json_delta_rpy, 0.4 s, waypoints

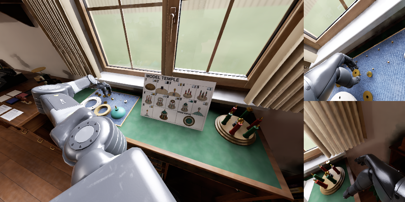R 627 -196 199, 1 80 -60, 100 -4 -4, 96, tips 15 -12 123, 21 106 124, 4 106 125, -13 107 122, -28 104 102. L 149 848 49, 0 0 -100, -75 -66 0, 21, tips 15 -28 125, 24 -63 126, 6 -64 126, -9 -40 62, -21 -40 55. Base. Head 54 41. Camera 71 70 582, 41 61 -68, 80 -59 -5

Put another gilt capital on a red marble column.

{"right": {"position": {"x": 0.0, "y": 0.0, "z": 0.1}, "rotation": {"roll": 0.1, "pitch": 0.0, "yaw": 0.0}}, "left": {"position": {"x": 0.8, "y": -2.9, "z": 5.3}, "grip": 0.06, "thumb": {"thumb_x": 1.9, "thumb_y": -14.0, "thumb_z": -3.0}, "index": {"index_x": -1.4, "index_y": 7.4, "index_z": -2.1}, "middle": {"middle_x": 0.1, "middle_y": 6.1, "middle_z": -2.9}, "ring": {"ring_x": 0.0, "ring_y": 0.1, "ring_z": -3.9}, "little": {"little_x": -0.3, "little_y": -0.7, "little_z": -2.7}}, "base": {"forward": 0.0, "left": 0.1, "turn_left": 0.0}}
